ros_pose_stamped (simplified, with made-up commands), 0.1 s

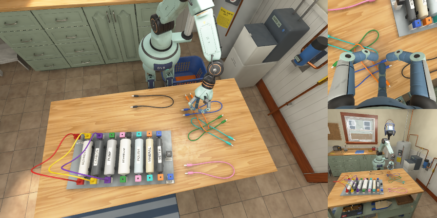R 557 92 174, 41 -28 -87, -75 -64 -15, 20, tips 0 -18 133, 15 9 132, -16 9 133. Base. Camera 883 -187 937, -42 12 -90, 18 98 4
pose: {position: {x: 0.5570, y: 0.0916, z: 0.1745}, orientation: {x: 0.870, y: -0.421, z: 0.253, w: 0.037}}
gripper: {position: 0.0203}
thumb: {thumb_x: 0.0000, thumb_y: -0.0182, thumb_z: 0.1326}
index: {index_x: 0.0154, index_y: 0.0089, index_z: 0.1322}
middle: {middle_x: -0.0161, middle_y: 0.0089, middle_z: 0.1329}
base: {forward: 0.0000, left: 0.0000, turn_left: 0.000}

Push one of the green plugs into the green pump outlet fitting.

pose: {position: {x: 0.5556, y: 0.1034, z: 0.1683}, orientation: {x: 0.869, y: -0.431, z: 0.240, w: 0.035}}
gripper: {position: 0.0244}
thumb: {thumb_x: 0.0000, thumb_y: -0.0212, thumb_z: 0.1326}
index: {index_x: 0.0184, index_y: 0.0109, index_z: 0.1322}
middle: {middle_x: -0.0181, middle_y: 0.0109, middle_z: 0.1329}
base: {forward: 0.0000, left: -0.0002, turn_left: 0.000}
